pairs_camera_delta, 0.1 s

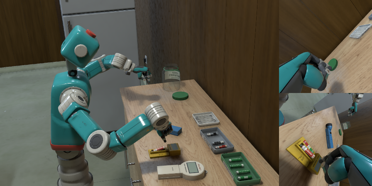R 90 165 1137, 31 88 36, 3 -39 92, 0, tips 14 29 53, 12 31 82, 4 29 49, -6 26 44, -15 25 39. L 41 -54 1502, 43 85 29, -89 45 2, 0, tips 14 -29 53, 11 -32 82, 4 -29 49, -6 -26 44, -15 -26 39. Camera 660, -7 -92 -39

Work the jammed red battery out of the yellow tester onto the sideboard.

R: position x=-2 y=+1 z=+0 rotation rx=-0.3 ry=-6.1 rz=-4.8 thumb thumb_x=+0 thumb_y=+0 thumb_z=+0 index index_x=+0 index_y=+1 index_z=+1 middle middle_x=+0 middle_y=+0 middle_z=+0 ring ring_x=+0 ring_y=+0 ring_z=+0 little little_x=+0 little_y=+0 little_z=+0 | L: position x=-1 y=-15 z=+43 rotation rx=-0.1 ry=-6.3 rz=-0.5 thumb thumb_x=+0 thumb_y=+0 thumb_z=+1 index index_x=+0 index_y=+0 index_z=+0 middle middle_x=+0 middle_y=+0 middle_z=+1 ring ring_x=+0 ring_y=+0 ring_z=+0 little little_x=+0 little_y=+0 little_z=+0
